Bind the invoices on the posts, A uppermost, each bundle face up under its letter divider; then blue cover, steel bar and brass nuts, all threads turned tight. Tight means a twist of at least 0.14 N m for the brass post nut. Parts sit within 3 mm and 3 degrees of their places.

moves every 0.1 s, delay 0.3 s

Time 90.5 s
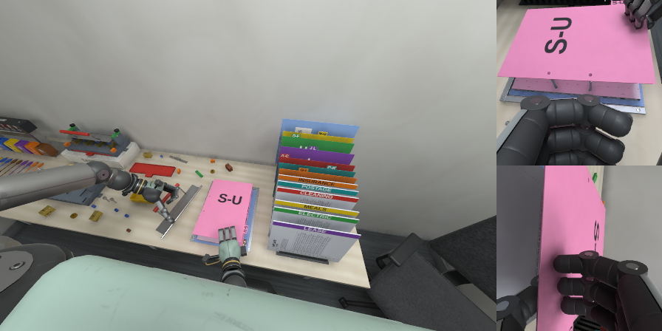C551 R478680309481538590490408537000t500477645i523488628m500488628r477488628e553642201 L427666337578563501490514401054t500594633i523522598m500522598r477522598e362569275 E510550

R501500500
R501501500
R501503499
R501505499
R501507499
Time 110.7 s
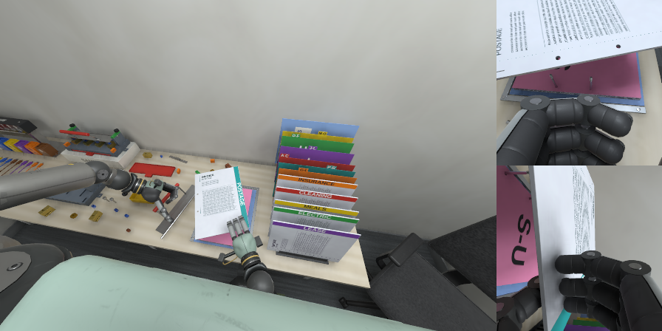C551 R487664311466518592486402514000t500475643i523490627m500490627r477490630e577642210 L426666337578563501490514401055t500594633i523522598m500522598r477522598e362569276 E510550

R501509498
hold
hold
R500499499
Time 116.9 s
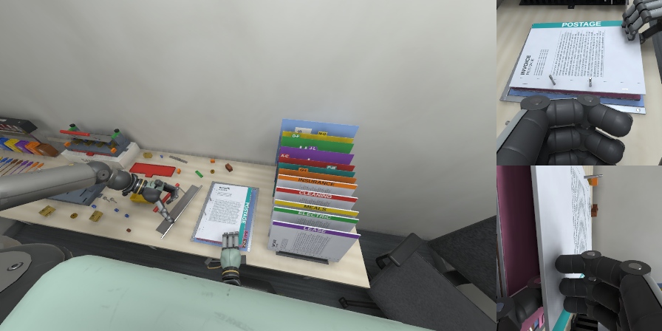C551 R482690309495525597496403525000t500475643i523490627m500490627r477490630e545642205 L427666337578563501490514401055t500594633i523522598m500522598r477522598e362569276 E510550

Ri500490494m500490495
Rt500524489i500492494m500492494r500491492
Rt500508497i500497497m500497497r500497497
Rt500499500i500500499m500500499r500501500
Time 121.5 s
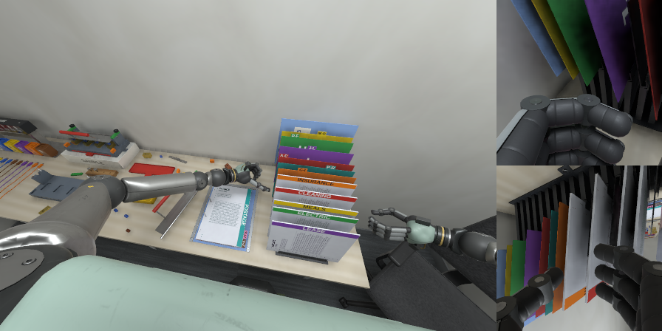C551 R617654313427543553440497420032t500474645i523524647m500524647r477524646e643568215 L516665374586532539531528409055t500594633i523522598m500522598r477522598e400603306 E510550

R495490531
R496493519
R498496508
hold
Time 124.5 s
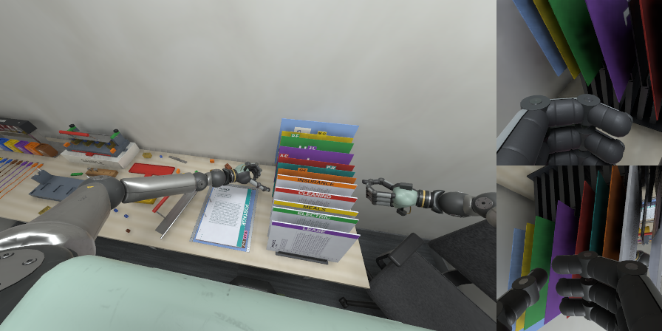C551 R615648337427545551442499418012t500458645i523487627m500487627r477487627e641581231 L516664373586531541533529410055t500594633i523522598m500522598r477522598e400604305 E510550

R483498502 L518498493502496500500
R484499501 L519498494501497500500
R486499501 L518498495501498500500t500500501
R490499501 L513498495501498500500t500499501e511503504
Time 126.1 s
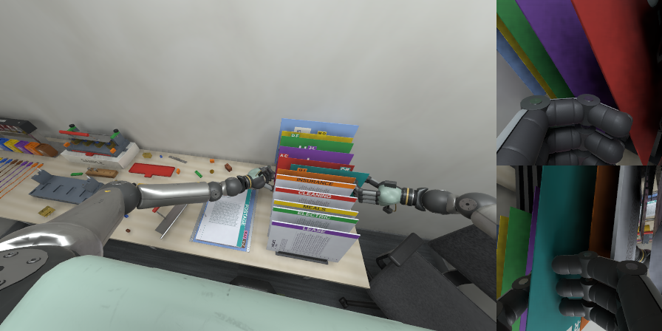C551 R604648339427545551442499418012t500458645i523487627m500487627r477487626e640583230 L529663369580530551542534416054t500594633i523522598m500522598r477522598e408610305 E510550

Rt500525494
Rt500527490
Rt500527488i500498499m500498499r500498499
Rt500529486i500496498m500496498r500496498
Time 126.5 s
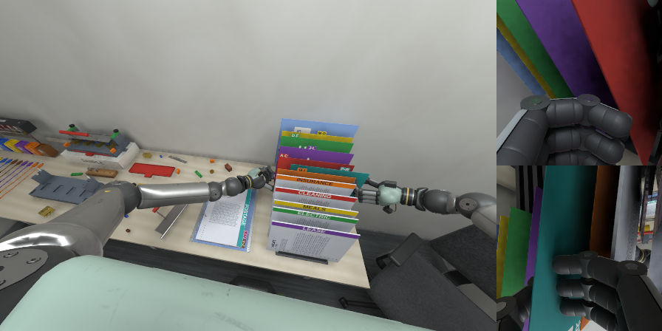C551 R604648339427545551442499418000t500476645i523487627m500488627r477488627e640583230 L529663369580530551542534416054t500594633i523522598m500522598r477522598e407610305 E510550

Rt500529484i500494497m500493497r500493498 L499499499
Ri500492496m500491496r500491497
Ri500491496
hold
R499499500
L498499500
R499496501500500500500 L493499501t500500499
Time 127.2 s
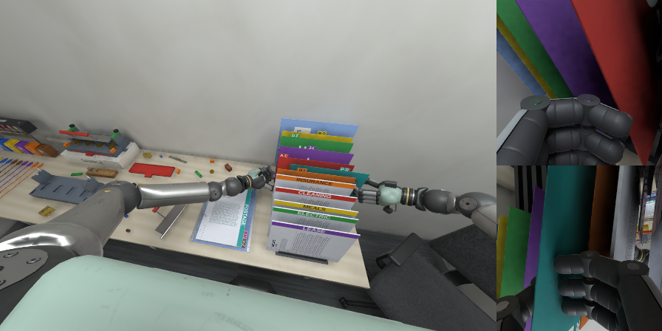C551 R604647339426545550443499418000t500478644i523488627m500488627r477488627e640583230 L529663369580530551541534415054t500594633i523522598m500522598r477522598e407610305 E510550

R499491501500499500500 L485499502
R499482502500499500500 L473499503
R500474503499498501500 L462499503t500501500
R500464505499498501500 L456498497499502501500
R500457507500499501500 L455497489498503502500e467479491
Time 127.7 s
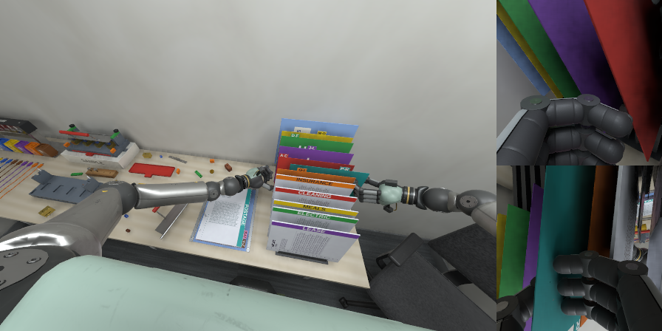C551 R603646339425545549444498417000t500477644i523488627m500488627r477488628e640582231 L526663370580530552542534416054t500593633i523522598m500522598r477522598e405609305 E510550

R501451509501500502500 L455494481498505503500
R501449510e502486506 L455492474497506504500
R501447510500501502500 L454491471496506505500
R501447510500501502500 L455492469496507504500
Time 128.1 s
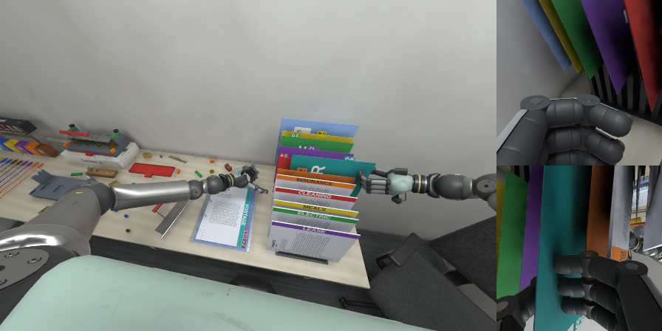C551 R604632341423545546447497415000t500477645i523488627m500488628r477488628e642578233 L509662369581532549539533414055t500595633i523522598m500522598r477522598e392602300 E510550

R498449510501501502500 L456493469496507504500
R494452509501501503500 L455492470496507504500
R482461504499502503500 L455492470496507504500
R469470499498503503500 L455492470496507504500
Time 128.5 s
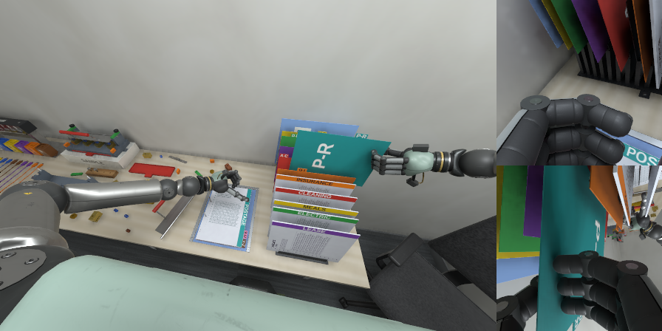C551 R605609346422543546447495415000t500477645i523488627m500488628r477488628e642572236 L489659357583540540529531409055t500595633i523522598m500522598r477522598e376590292 E510550

R457479495498504504500 L455492470497507504500
R451484493498504505500 L455492471497507504500
R448486492498504505500 L456495475496508505500
R448487493497505505500 L455500481496508505500
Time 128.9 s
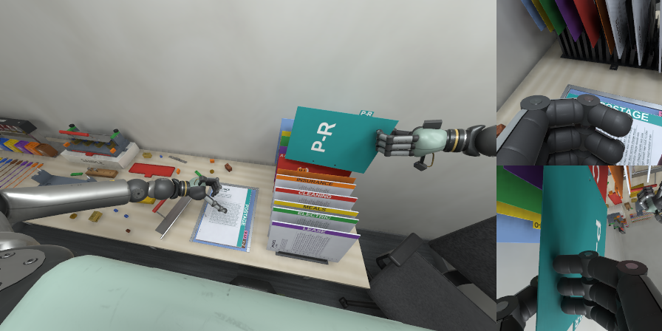C551 R598592348422541548444492417000t500477645i523488627m500488628r477488628e643570236 L470656343583548529518527405055t500595633i523522598m500522598r477522598e364577279 E510550

R450493494496506506500 L455509493495507505500
R451500493496506507500 L454516503495508505500
R454512493495508509500e498511500 L457519510496508505500
R455521494494510510500 L460519512496507505500
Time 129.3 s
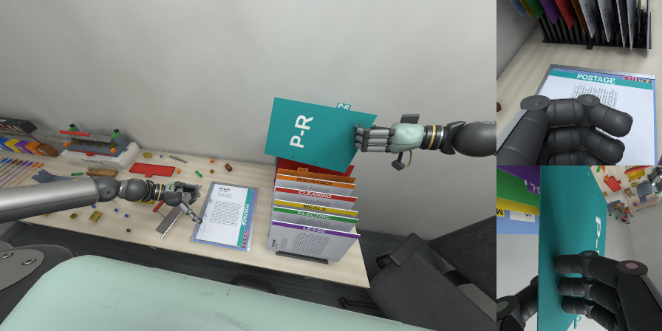C551 R576586346423538552440485422000t500477645i523488628m500488628r477488629e643572233 L450655332582555518506523403055t500595633i523522598m500522598r477522598e359566269 E510550

R457527493493511511500 L470515509497505504500
R457530492492511512500 L481510505498503503500
R457531492492512512500 L491504501
R458530492493512511500 L499500499500501501500
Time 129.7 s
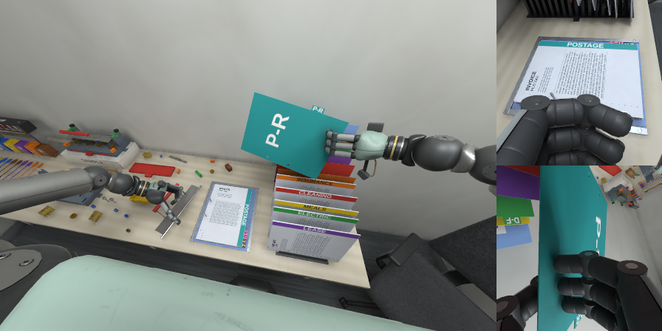C551 R555590344426533559433471432000t500477645i523488628m500488628r477488629e642577234 L431663335579561505493516402055t500595633i523522598m500522598r477522598e360568272 E510550

R457530492493512511500
R458530493493512511500 L501499499500500500500
R457531494492512511500
R456531493492511511500 L500500499
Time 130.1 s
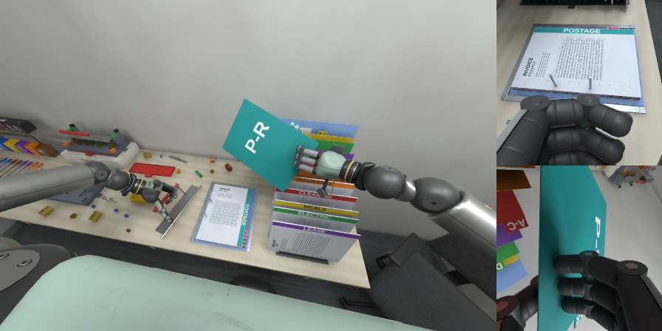C551 R536604342432528568429452449000t500477645i523488628m500488628r477488629e637592237 L425665337577563501490514402055t500595633i523522598m500522598r477522598e361569274 E510550

R456530493493511511500
R458530493493512511500e446550491
R458531492492512511500
R460530492493512511500
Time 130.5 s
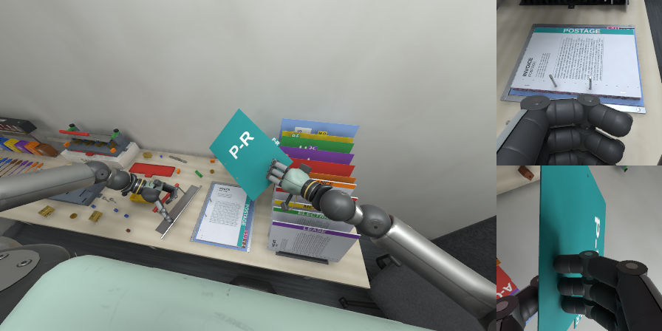C551 R516618340440526576431435468000t500477645i523488628m500488628r477488629e622615240 L426665337578563501490514402055t500595633i523522598m500522598r477522598e361569274 E510550

R466530488493512511500
R474531483492512511500
R483532477492513512500
R490533473493513512500
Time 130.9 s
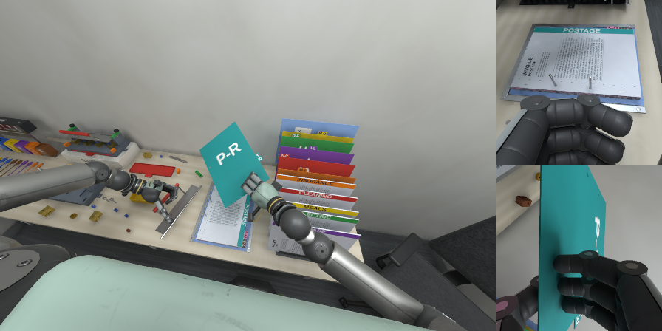C551 R498632337450526582440421488000t500477645i523488628m500488628r477488629e597635234 L426666337577563501490514402055t500595633i523522598m500522598r477522598e362570275 E510550

R493533471493513511500
R493532472492512511500
R492532472492512512500
R493532472492512512500e476499474
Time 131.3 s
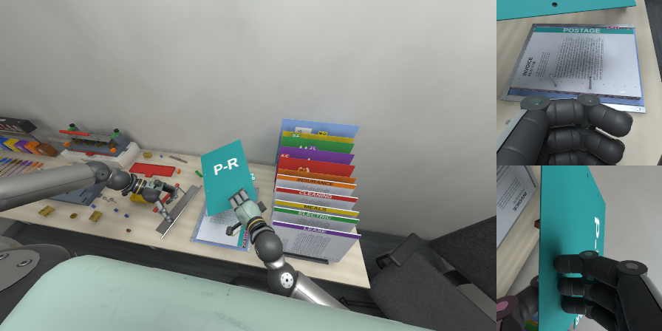C551 R489647328461529587454411509000t500477645i523488628m500488628r477488629e578643219 L426666337578563501490514402055t500595633i523522598m500522598r477522598e362570275 E510550

R493532472493512511500e477497477
R494530475494511510500
R495528481495508508500
R497523488497505505500 L501499499
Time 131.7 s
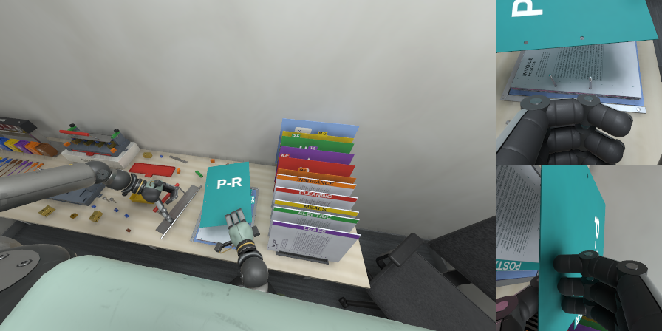C551 R486662316472534590474407527000t500477645i523488628m500488628r477488629e567643206 L426666337578563501490514402055t500595633i523522598m500522598r477522598e362570275 E510550

R500516495
R501510498
R501504499500500500500
hold
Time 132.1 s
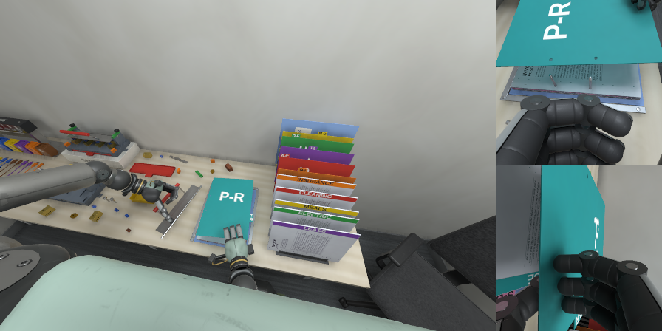C551 R484674309479538590489407536000t500477645i523488628m500488628r477488629e560641199 L426666337578563501490514402055t500595633i523522598m500522598r477522598e362570275 E510550

hold
hold
hold
hold
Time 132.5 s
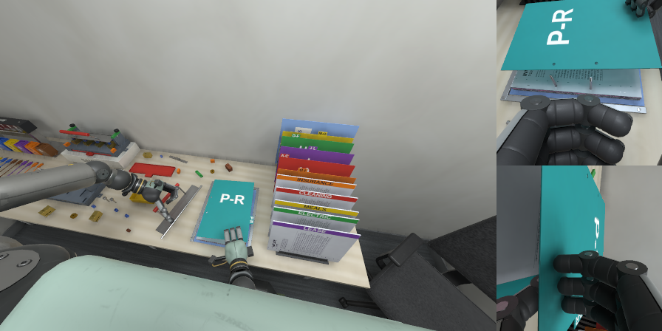C551 R484677308479538590489408537000t500477645i523488628m500488628r477488629e559641199 L426666337578563501490514402055t500595633i523522598m500522598r477522598e362570275 E510550

hold
R503499499 L502499498
hold
hold
L501499499
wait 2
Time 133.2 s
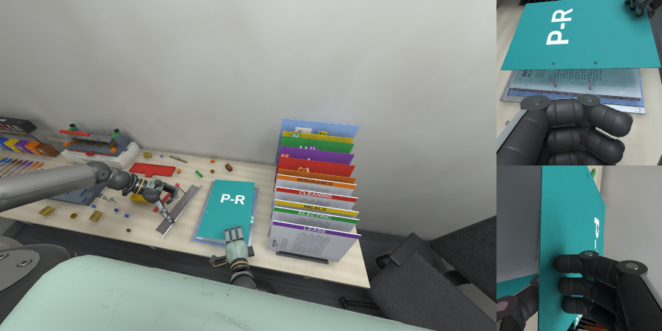C551 R484677308479538590489408537000t500477645i523488628m500488628r477488629e560641199 L426666337578563501490514402055t500595633i523522598m500522598r477522598e362570275 E510550

R498500499
R495501500500501500500
R491503501500503500500
R488505502500504500500
R489504501501503500500
R493502500501502500500
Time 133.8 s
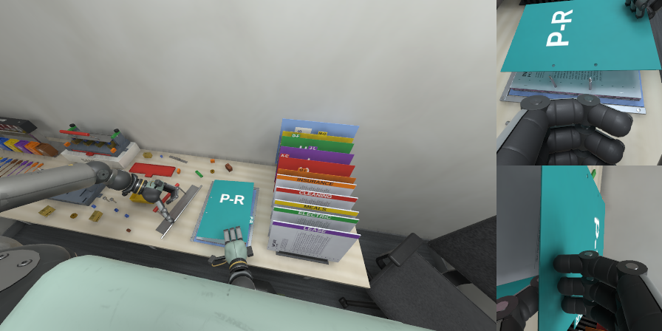C551 R483677308480538590490408537000t500477645i523488628m500488628r477488629e558641199 L426666337578563501490514402055t500595633i523522598m500522598r477522598e362570275 E510550

hold
R501500499
hold
hold
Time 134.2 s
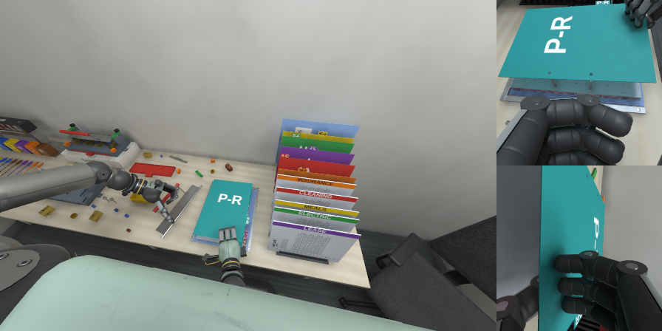C551 R479679309484538591491408537000t500477645i523488628m500488628r477488629e551641200 L427666337578563501490514402055t500595633i523522598m500522598r477522598e362570275 E510550

hold
R500500499
hold
R501502499
R501505499
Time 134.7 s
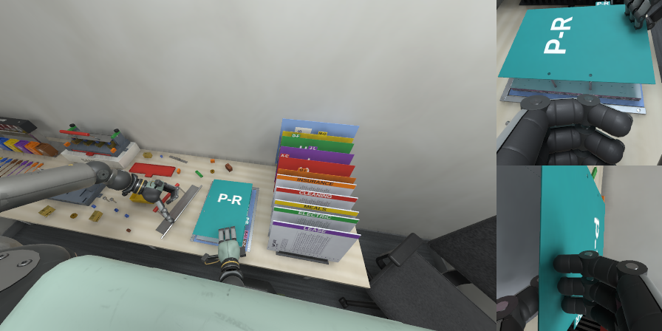C551 R479680309484538591491408537000t500477645i523488628m500488628r477488629e550641200 L427666337578563501490514402055t500595633i523522598m500522598r477522598e362570275 E510550

R500507499
R500508499
R501506499
R501505499
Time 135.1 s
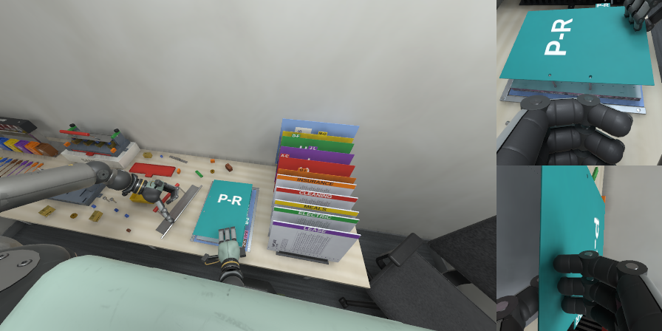C551 R478681309484538591491408537000t500477645i523488628m500488628r477488629e550641201 L427666337578563501490514402055t500595633i523522598m500522598r477522598e362570275 E510550

hold
hold
hold
R501502499
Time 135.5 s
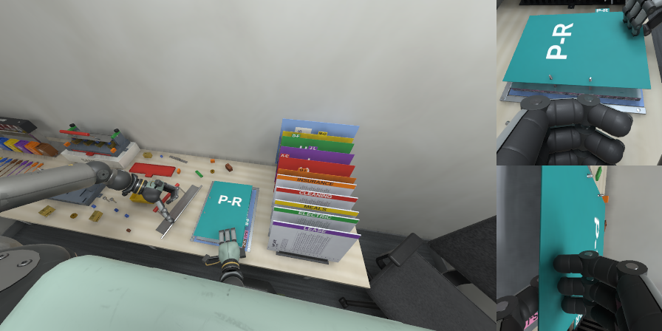C551 R478685309484538591491408537000t500477645i523488628m500488628r477488629e550641201 L427666337578563501490514402055t500595633i523522598m500522598r477522598e362570275 E510550

R501505499
R501508499499501500500
R501510499
R500509499499500501500
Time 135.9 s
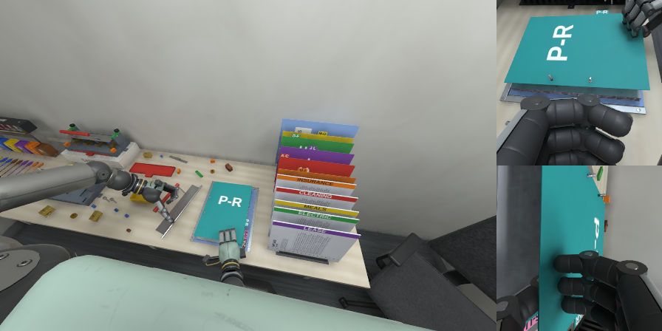C551 R478686310484538591491408537000t500477645i523488628m500488628r477488629e550641201 L427666337578563501490514402055t500595633i523522598m500522598r477522598e362570275 E510550

R501506499
R501502499
R501500499
R501499499500500500500
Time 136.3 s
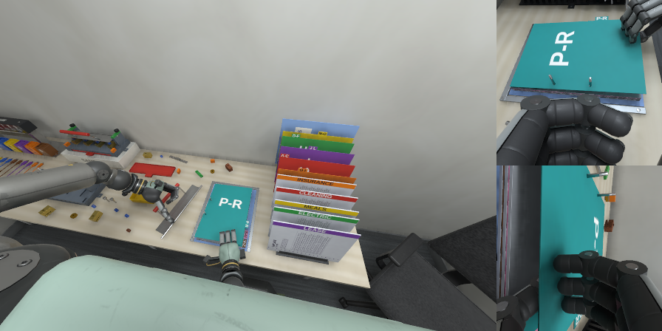C551 R478690310485540590492408539000t500477645i523488628m500488628r477488629e549641202 L427666337578563501490514402055t500595633i523522598m500522598r477522598e362570275 E510550

hold
hold
Rt500516493i500499499m500499499r500499498
Rt500499500i500499500m500499500r500499500
Ri500501500m500501500r500501500
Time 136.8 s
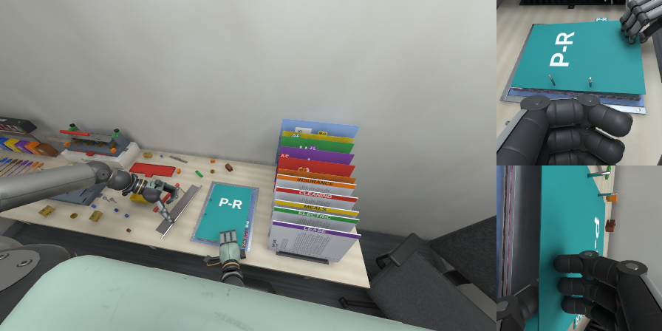C551 R478690310485540590492408539000t500477644i523488628m500488628r477489629e549642202 L427666337578563501490514402055t500595633i523522598m500522598r477522598e362570275 E510550

R500500499
R500500496t500500499i500501501
R499499491t500499500i500503502m500503502r500503502
R498498483t500495500i500514508m500512507r500512507
R498497477t500495500i500512507
R503495475501499498500t500495500e510498488
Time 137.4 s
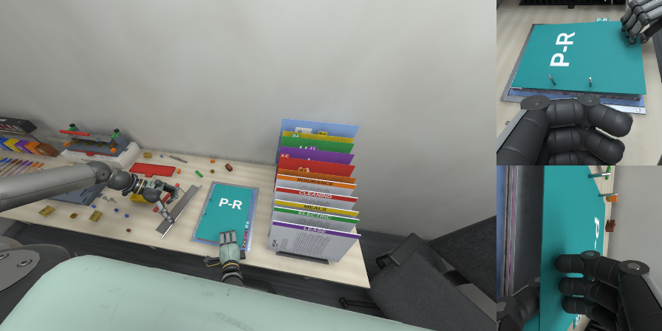C551 R478690309485540590492408539000t500475645i523489628m500489628r477489629e549641202 L427666337578563501490514402055t500595633i523522598m500522598r477522598e362570275 E510550

R510493474502497496500i500502501e520498488
R524488478504494494500
R535483480505491492500t500501500i500503502m500503503r500503502 L504498499
R543481480506489490500t500502500i500513507m500513507r500513507 L511494496501499499500
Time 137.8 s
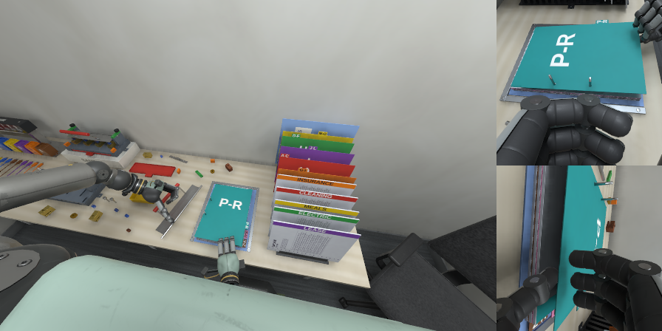C551 R479689299484540590490408538013t500469645i523501635m500500635r477500636e551640197 L427666337578563501490514402055t500595633i523522598m500522598r477522598e362570275 E510550

R546479481507488489500t500503500i500517509m500517509r500517508 L519489493501498498500
R547479483508488489500t500503500i500516507m500517507r500516507 L529484490502496497500
R546481484508489489500t500503500i500511504m500512504r500511504 L538480488503495495500
R548484486508488488500t500503500i500507502m500507502r500507502 L543481488503494494500
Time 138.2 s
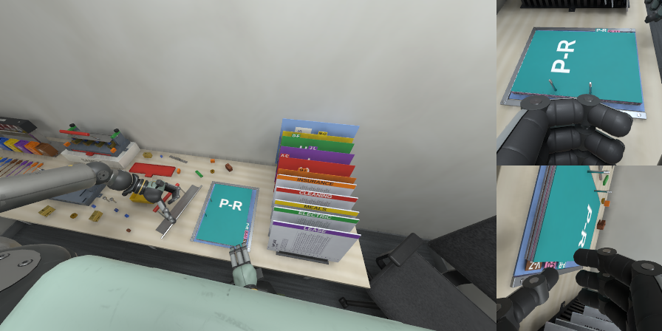C551 R494681290476536590472408529020t500470645i523508640m500507640r477508640e571638191 L429664336578562502491515401055t500595633i523522598m500522598r477522598e362569274 E510550

R550487488508488488500i500505502m500504502 L545485490503494495500
R552489490508489489500r500503501 L545494495503495495500
R552491491507489489500e555457514 L546504500503495494500e507515516
R551491491507488488500 L547512505503494494500
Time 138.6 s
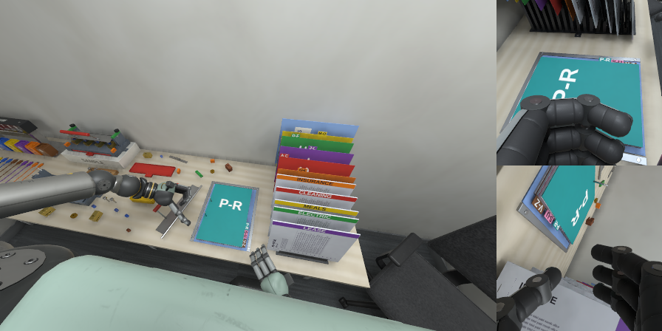C551 R514673284465531589452413511032t500473645i523521645m500522645r477521646e600627191 L446657332582557511500519402055t500595633i523522598m500522598r477522598e360567270 E510550

R552490491507488488500 L547516508503494495500
R553491491508488489500 L547519507503494495500
R551491490508488489500 L547518507504494495500
R552490490508488488500 L547518506503494495500
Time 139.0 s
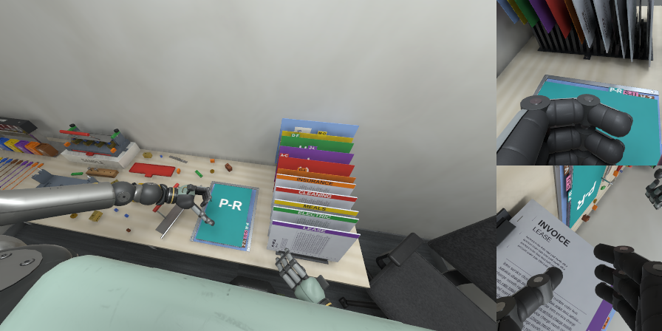C551 R536669280455529585437423493032t500474645i523524647m500524647r477523646e624608196 L466659333585549520509522403055t500595633i523522598m500522598r477522598e362572276 E510550

R552490491507488488500 L547518507503495495500
R551491492507488488500 L546518507503495495500
R550492494508489489500 L543517505503494496500e531534514
R551493498508489488500 L537515501503495496500
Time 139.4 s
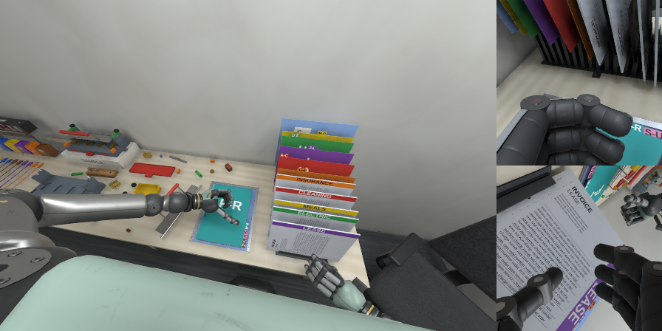C551 R559665275445529578427437472032t500474645i523524647m500523647r477523646e638584203 L487667337586541529520525405055t500595633i523522598m500522598r477522598e371588286 E510550

R550495503508488488500 L530512498503496497500
R550497508507488488500 L520508497502497498500
R549498511507488488500 L512505497501498498500
R548498512508488488500
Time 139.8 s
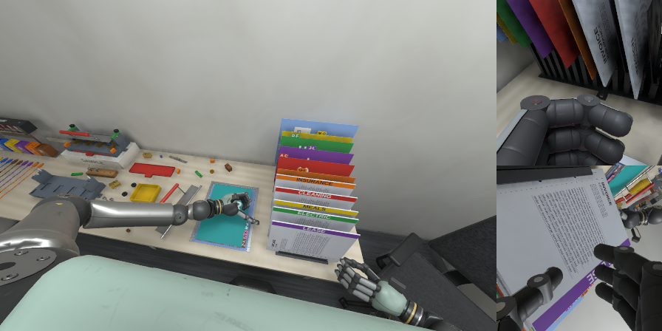C551 R582662274437532571424455452032t500474645i523524647m500523647r477524646e643566208 L505675339587534536528528408055t500595633i523522598m500522598r477522598e384603291 E510550

R543497515507488488500 L500500498
R533495524507488488500
R521493532507489489500
R508491539506490489500
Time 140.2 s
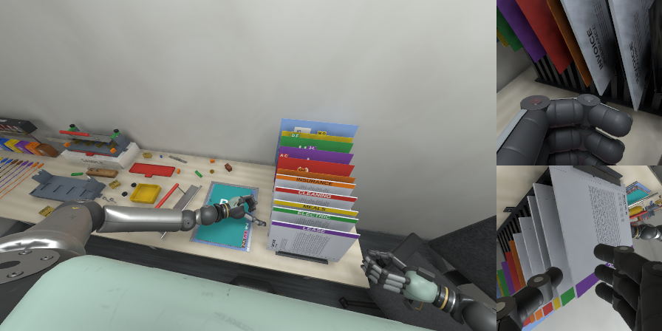C551 R603661279430536562429475435032t500474645i523524647m500523647r477524646e644559211 L510677339586532539531528409055t500595633i523522598m500522598r477522598e389609291 E510550

R500490542505491490500
R497491533504493493500
R497494520503496495500
R498497509501498497500
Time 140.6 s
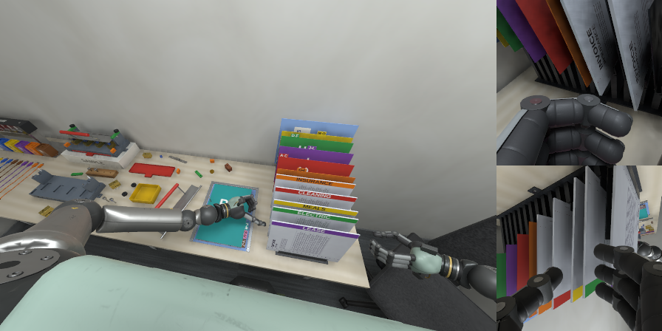C551 R611658294427542554438493422032t500474645i523524647m500523647r477524646e644559213 L510677338586532539531528409055t500595633i523522598m500522598r477522598e389609291 E510550

hold
hold
R499499498
hold
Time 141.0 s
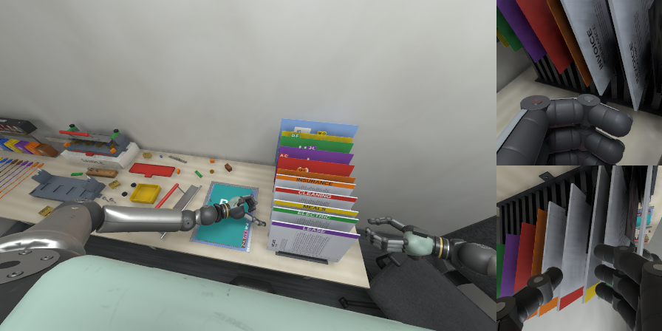C551 R611656302427545551443499418032t500474645i523524647m500523647r477524646e644562213 L510677338586532539531528409055t500595633i523522598m500522598r477522598e389609291 E510550

hold
R498499499 L498499500
R497499499
L498500500
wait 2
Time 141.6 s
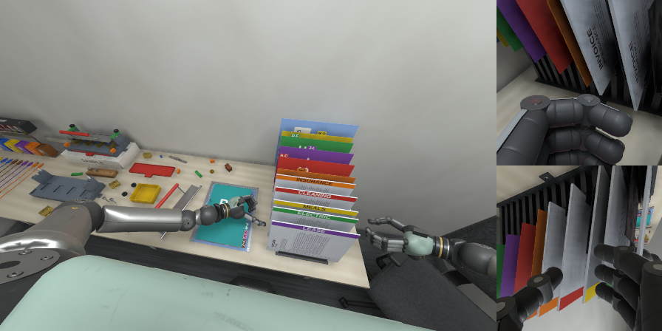C551 R611656302427545551443499418032t500474645i523524647m500523647r477524646e644562213 L510677338587532539531528409055t500595633i523522598m500522598r477522598e389609291 E510550

L499499499
Rt500484500i500489500m500489500r500489500
Ri500483494m500483494r500483494
Rt500486500i500483494m500483494r500483494
Ri500484493m500484493r500484493
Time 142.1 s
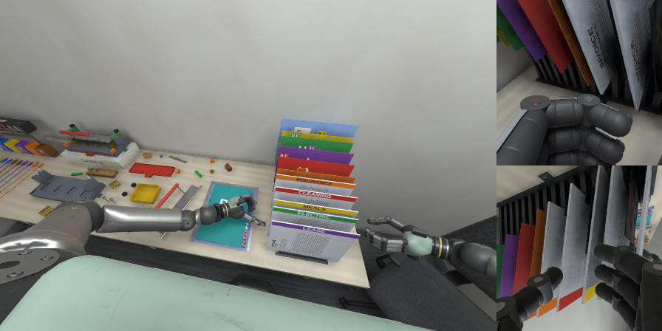C551 R610657302427545551443499418032t500474645i523524647m500523647r477524646e644562213 L509677339587532539531528409055t500595633i523522598m500522598r477522598e389609291 E510550

Ri500485492m500485492r500485492
Ri500485491m500485491r500485491
Ri500488491m500488491r500488491
Ri500492492m500492492r500492492
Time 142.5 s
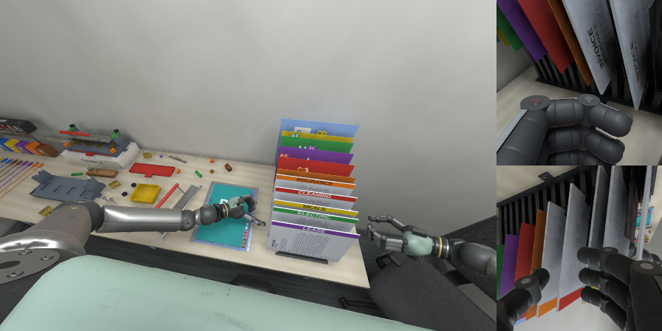C551 R610657302427545551443499418029t500459645i523505641m500505641r477505641e644562213 L509677339587532539531528409055t500595633i523522598m500522598r477522598e389609291 E510550

Ri500495494m500495494r500495494
Ri500497496m500497496r500497496
hold
hold
